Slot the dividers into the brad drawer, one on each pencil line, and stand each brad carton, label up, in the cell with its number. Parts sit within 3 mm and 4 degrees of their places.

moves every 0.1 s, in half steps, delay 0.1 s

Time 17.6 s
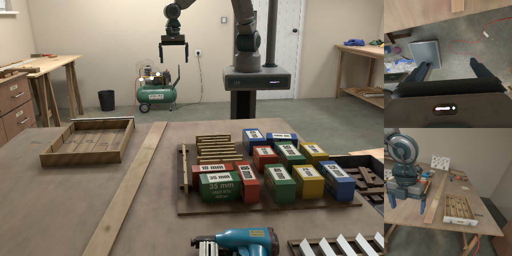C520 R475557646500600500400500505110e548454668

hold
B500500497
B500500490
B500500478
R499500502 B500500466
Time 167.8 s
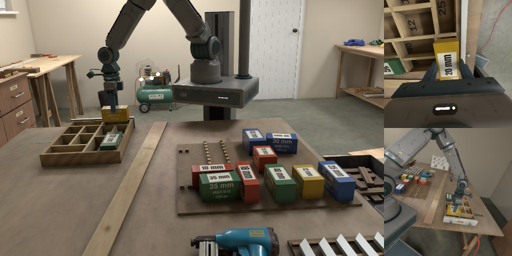C520 R412598584500600500495500600051e471474579

R500542500
R500546500
R500540500
R500528500
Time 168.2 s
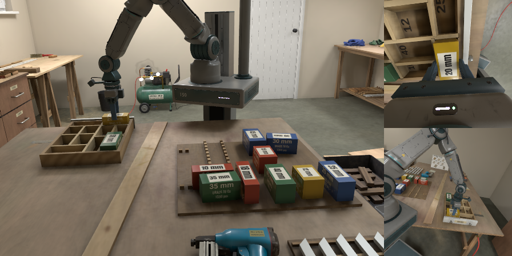C520 R412607584500600500495500600051e466478578

R500516500
R500508500
hold
hold
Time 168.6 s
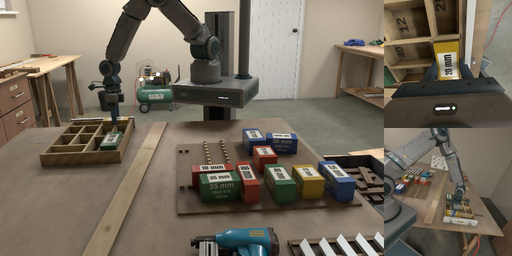C520 R412611584500600500495500600051e464481577

R502500501500500500510
R502500501500500500503
R500486500
R500462500e522482500
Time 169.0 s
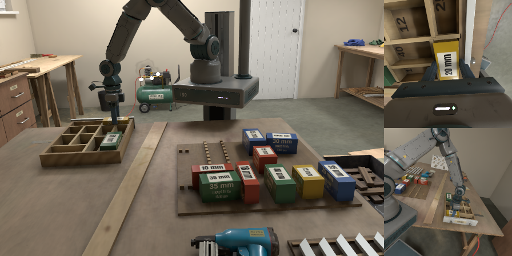C520 R412611584500600500495500600054e464481577

R514446489500494500500e540470499
R540450472500486500500
R566466454501480498500
R583482442501474498500
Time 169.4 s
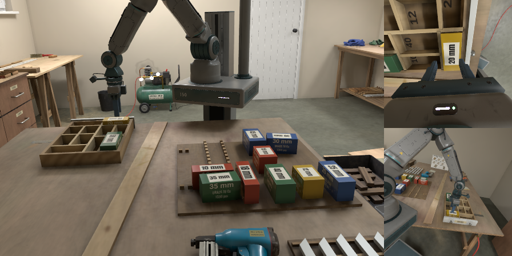C520 R417601581500600499489501599054e471475578

R592492438500472500518
R595496437500470500500
R595498437500470500500
R593500436500470500500e564490486
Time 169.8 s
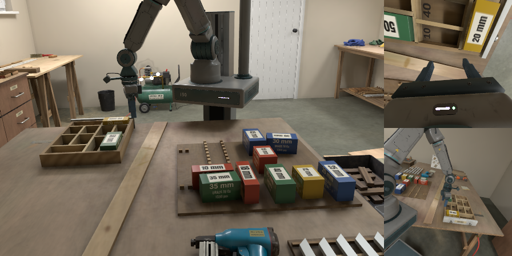C520 R436599568500600500468500595072e485469577

R593502436500472500500
R594500434500472500500
R594500434500470500500
R591500435500470500500
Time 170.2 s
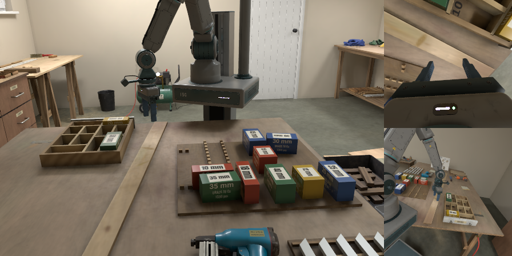C520 R456599554499600500449500586072e498467574

R593500436501470498500
R593500436501470498500
R593500436500470500500e562508492
R593500436498470499500e562510492
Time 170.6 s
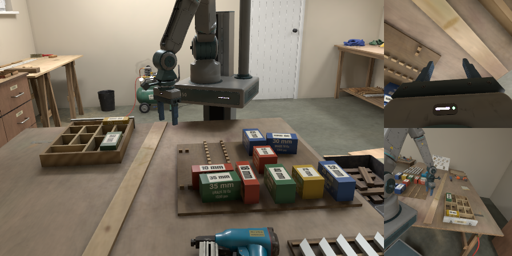C520 R475599540500600500432500573072e511467572

R593500436498472499500
R593500436500472500500
R593500436500470500500
R593500436500470500500
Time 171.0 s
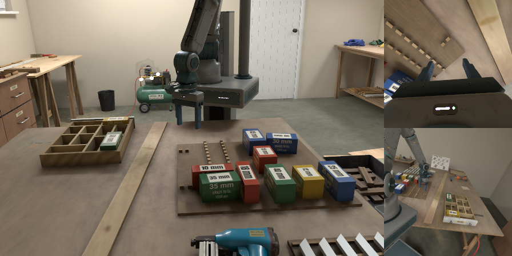C520 R495599527500600500418500557072e524470570

R593500436500470500500
R593500436500470500500
R593500436498472499500
R591500435499472497500e544530486
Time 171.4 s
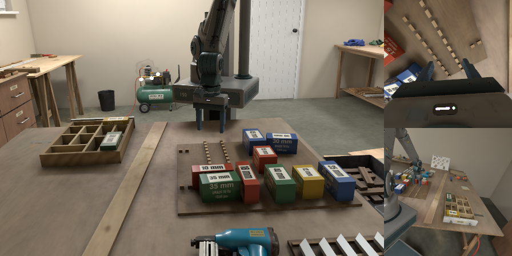C520 R515599513499600500407499538072e534474568

R591500435500470500500e544536483
R594500434500470500500e539538483
R593500436498470499500e535540482
R591500435498470499500
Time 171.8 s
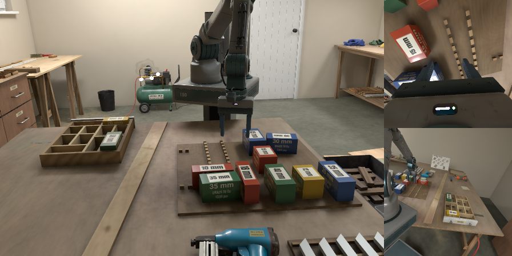C520 R534599499500600500402500517072e543481565

R587500440500472500500
R575502450500478500500
R554500462498484499500
R531500477498490499500
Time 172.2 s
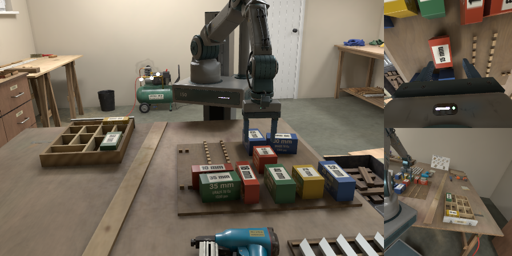C520 R551599488499600500400499499072e549491561

R514500489
R506500496501498498500
hold
hold
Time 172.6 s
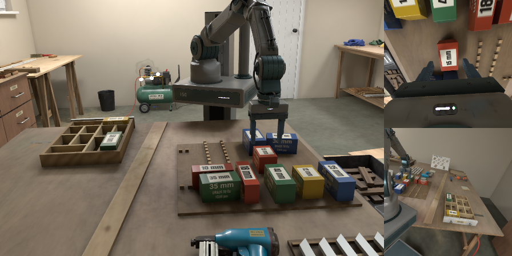C520 R555599486500600500400500495072e550494560

hold
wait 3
R497508501
R497518501
R497532501
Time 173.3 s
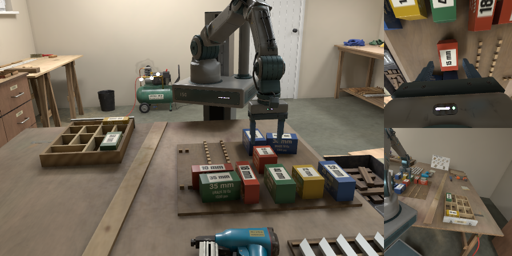C520 R554600486500600500400500495072e550494559

R498540499
R498538499
R500528500
R502516501
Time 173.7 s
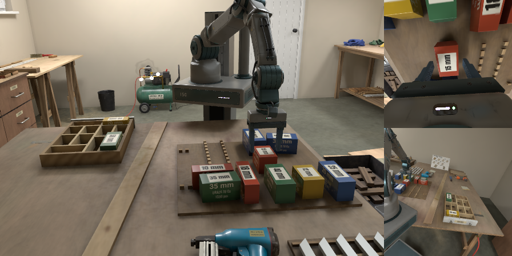C520 R554607485500600501400500495072e550498557

R500508500
hold
R499502502
R499502502500500500460
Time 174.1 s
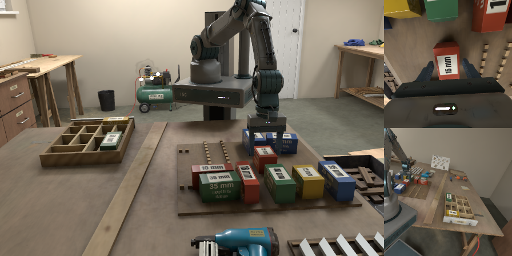C520 R554610485500600500400500495072e550499556

R500500500500500500460
R500500500500500500460
R500500500500500500490
R500498500500500500490
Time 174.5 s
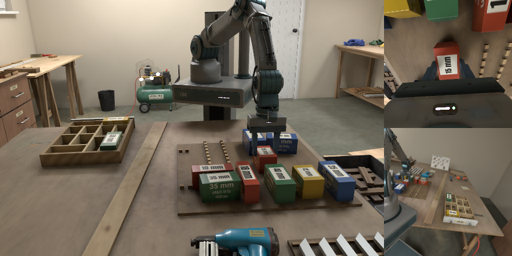C520 R554610486500600500400500495054e550499556

R500486500500500500490
R498466499
R497434501
R492410503e499450530
R466412515e486440533
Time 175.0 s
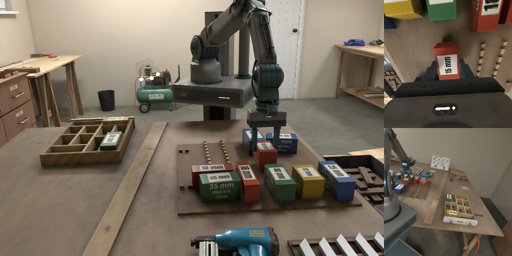C520 R554603486500600500400500495054e549495558

R435432529
R407460537
R396480541
R394492545
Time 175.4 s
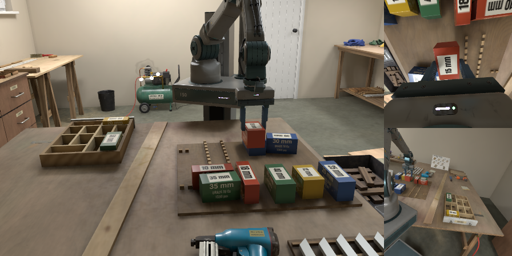C520 R542589491500600500400500495054e544483565

R394496545
R394498545
R394498545e455474511
R394498545
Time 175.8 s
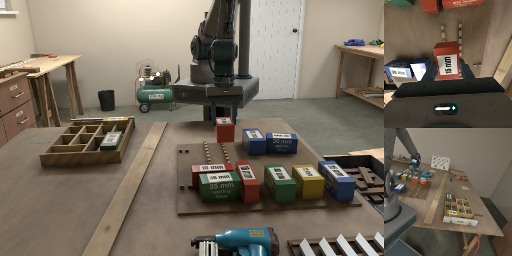C520 R520588500500600500400500495054e533475567

R394498545499500502500
R394500545
R394498545
R394498545
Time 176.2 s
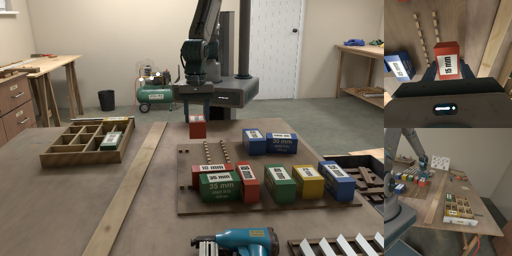C520 R498588509500600500400500495054e522470570

R394498545
R394500545e446494505
R395498543500500500500e448498506
R397498544e446500507
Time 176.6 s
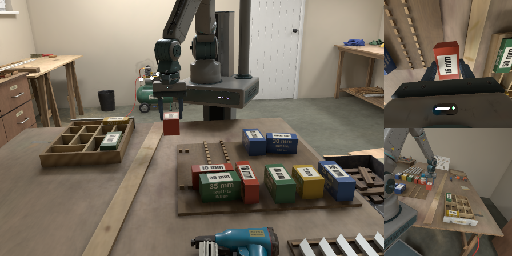C520 R475588518500600500400500495054e510468571

R394498545e441502507
R394498545e441504507
R394500545e441506507
R394500545e438510508
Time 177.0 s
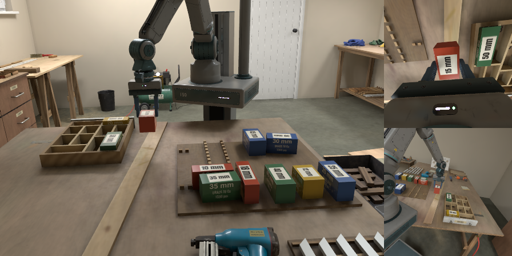C520 R453588528500600500400500495054e498468573

R394498545e438512508
R394498545e438514510
R395498543e438516510
R395500543e438520510
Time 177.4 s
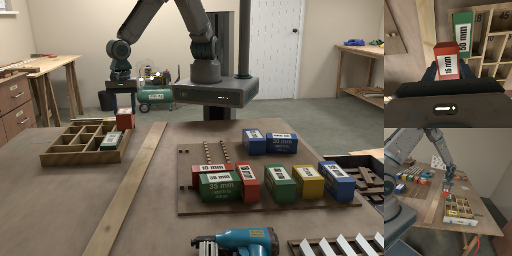C520 R431588537500600500400500495054e485470575

R394500545e437524512
R394498545e436526514
R394498545e438530514
R395500543e437534516
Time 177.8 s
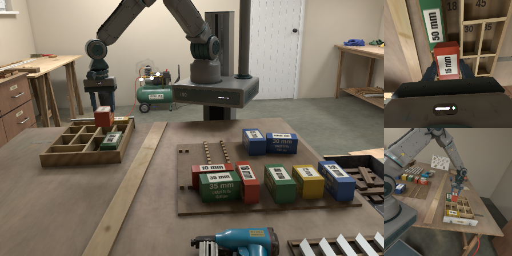C520 R409588546500600500400500495054e471475577

R395500543e434538517
R394502545e433542519
R399508545e433548519
R414518536e440548518
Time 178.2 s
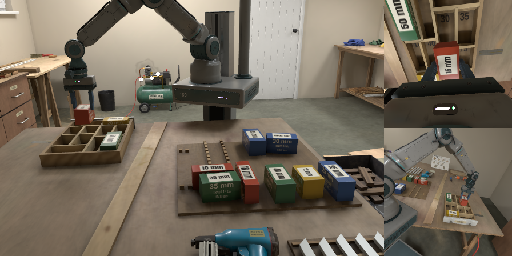C520 R387588556500600500400500495054e458483581

R433524528e451544514
R461524517e471532506
R484518506
R497508501
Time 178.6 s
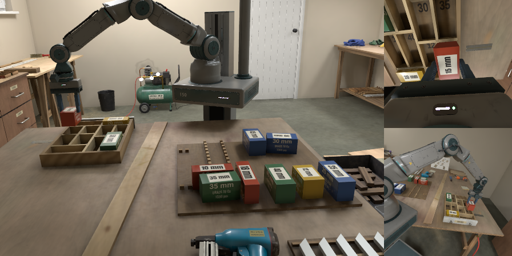C520 R372593562500600500400500495054e447493584

hold
hold
R500498500498500499500
hold
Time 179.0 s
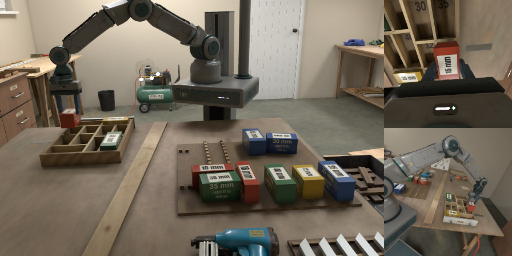C520 R372594562499600500400499495054e447493583

hold
hold
R502504505
R502508510
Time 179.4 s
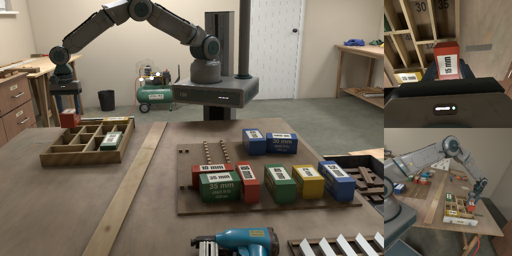C520 R372594562500600499400500495054e446493584

R500516509
R498520504
R500528500
R500532500
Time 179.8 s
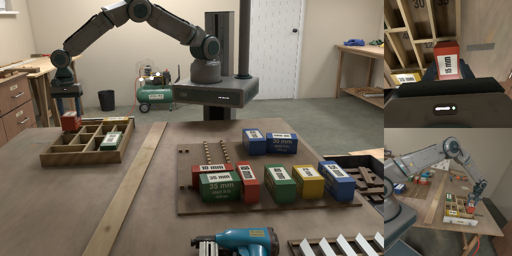C520 R372598563500600499400500495054e445494584

R502542501
R500546500
R503542499
R501528498
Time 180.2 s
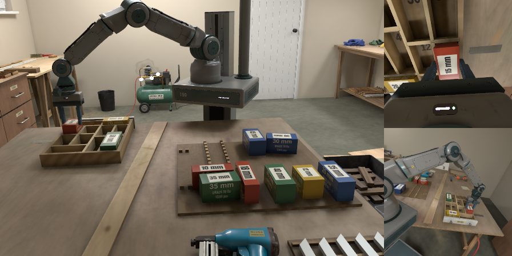C520 R372607563500600499400500495054e443499583

R500516500
R500508500
hold
hold
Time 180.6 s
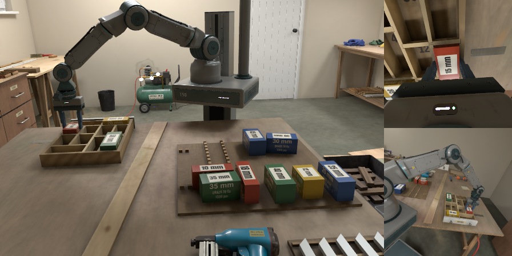C520 R372610563500600499400500495054e442502583

R500500500500500500510
R500500500501500498504
hold
hold
R501496503
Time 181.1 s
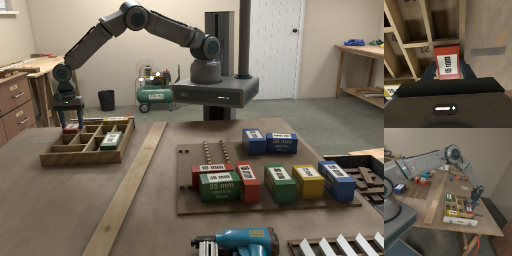C520 R372610563500600500400500495058e442502583

R502474501
R505452498
R532446493
R563458488e552438489
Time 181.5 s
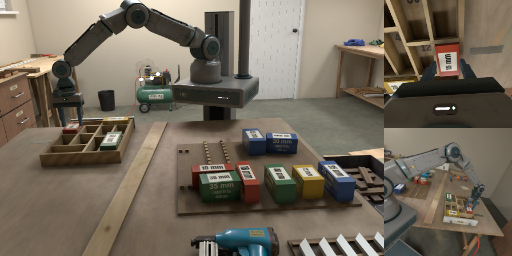C520 R372605563500600500400500495058e443499583

R591474481e561436483
R605486479500500500517e566440483
R610496479e564446486
R611498480e563452488
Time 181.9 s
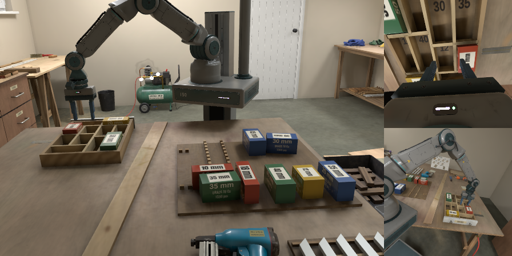C520 R389599560500600499400500495067e455486581

R611500480e563456488
R610500479
R610500479
R610500479
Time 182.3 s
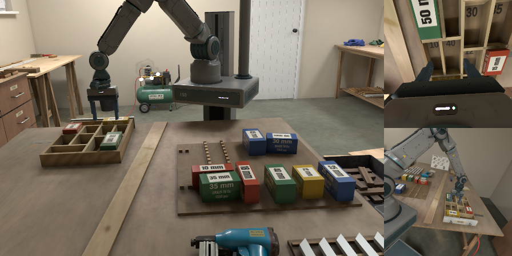C520 R412599556500600499400500495075e468476578

R611500480
R612500478
R611500478
R610500479e569480491
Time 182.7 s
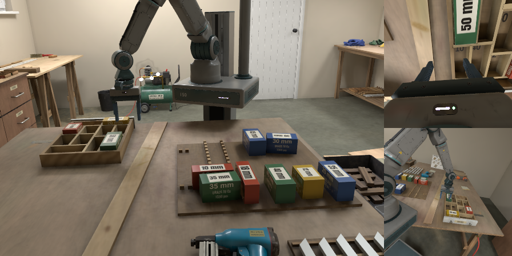C520 R436599551500600499400500495075e481470578

R610500479
R611500480
R610500479
R610500479
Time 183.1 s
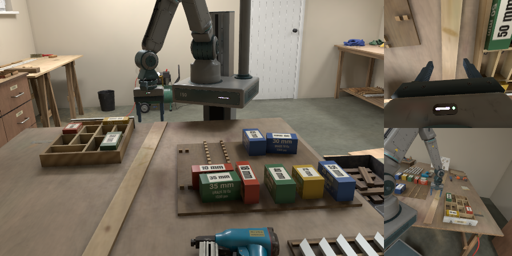C520 R459599547500600499400500495075e495466576

R610498479
R610500479
R610500479
R610500479
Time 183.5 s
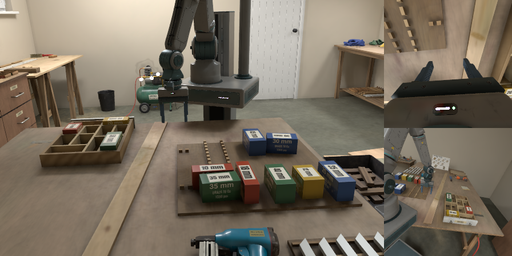C520 R482599542500600499400500495075e509464576

R610500479e579502502
R610500479502500501500e580506505
R611500480e574506507
R610500479e569508509
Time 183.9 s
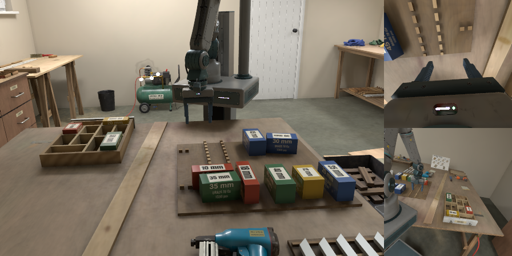C520 R505599538500600500400500495075e525464577

R610500479e568510510
R610500479e567512512
R610500479e565514513
R607500480e563516512
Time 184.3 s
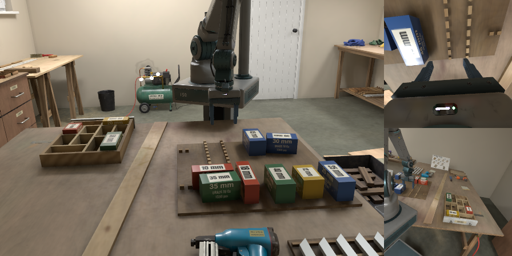C520 R528599534500600500400500495075e539466579

R595500483e555516511
R578500486e542514509
R549500490
R528500493
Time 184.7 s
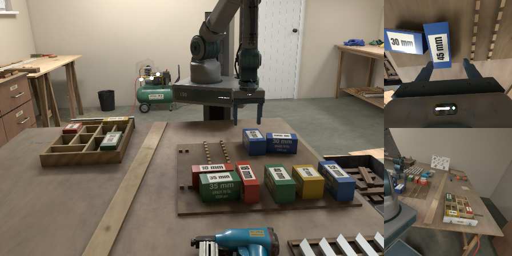C520 R548599530500600500400500495075e551470582

hold
hold
hold
hold
hold
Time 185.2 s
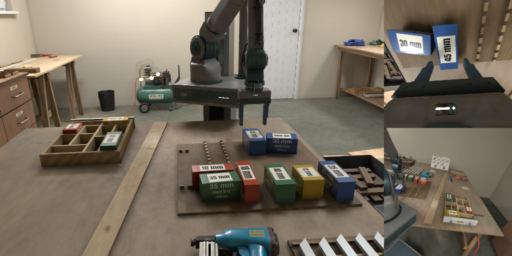C520 R552599529500600500400500495075e553470582

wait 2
R500508500
R499518502
R499532502
R500540500
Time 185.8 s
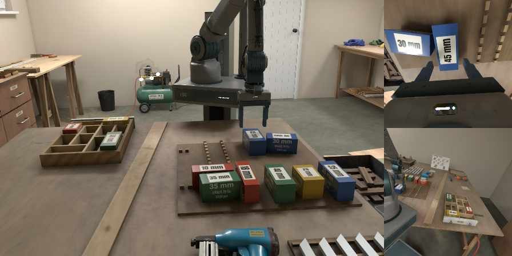C520 R552602529500600500400500495075e553471581

R500538500
R500528500
R500516500
R500510500
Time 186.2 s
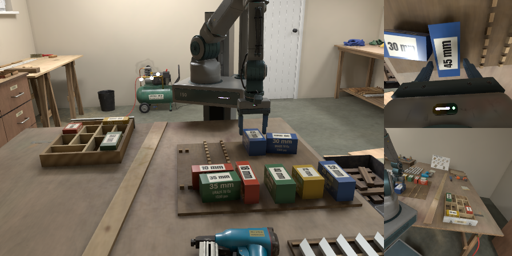C520 R552609529500600500400500495075e554476577

hold
hold
hold
R500500500500500500460
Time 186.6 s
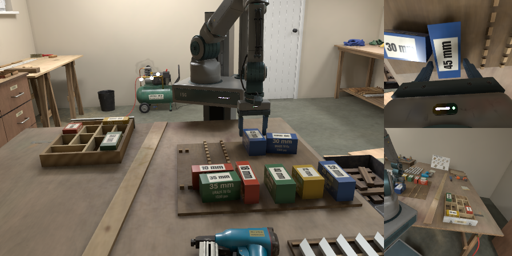C520 R552610529500600500400500495075e554477576

R500500500500500500460
R500500500500500500460
R500500500500500500490
R500492500500500500490
R498476499500500500490
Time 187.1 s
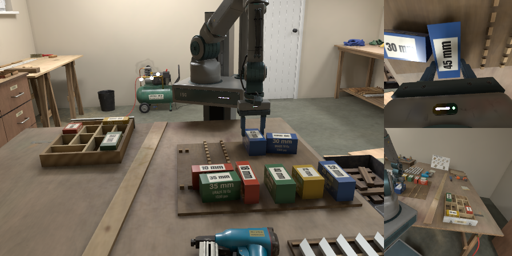C520 R552610529500600500400500495059e554477576

R498448499
R497416501
R477406498497506501500
R443418495497516501500e470456539
